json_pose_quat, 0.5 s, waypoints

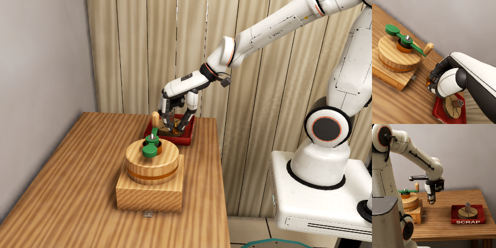R 508 -66 144, 10 2 -100, 98 16 10, 6, tips 21 51 177, 33 81 178, 9 77 178, -14 60 80, -31 60 72. Base. Camera 348 844 641, 12 -87 -47, -99 -16 4
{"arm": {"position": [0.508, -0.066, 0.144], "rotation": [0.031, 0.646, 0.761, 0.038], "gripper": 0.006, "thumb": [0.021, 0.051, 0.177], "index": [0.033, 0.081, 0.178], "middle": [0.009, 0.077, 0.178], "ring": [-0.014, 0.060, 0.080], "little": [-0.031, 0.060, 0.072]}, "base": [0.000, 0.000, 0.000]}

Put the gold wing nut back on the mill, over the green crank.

{"arm": {"position": [0.499, -0.006, 0.251], "rotation": [0.025, 0.655, 0.754, 0.033], "gripper": 0.000, "thumb": [0.023, 0.067, 0.172], "index": [0.032, 0.073, 0.175], "middle": [0.008, 0.071, 0.175], "ring": [-0.014, 0.061, 0.080]}}
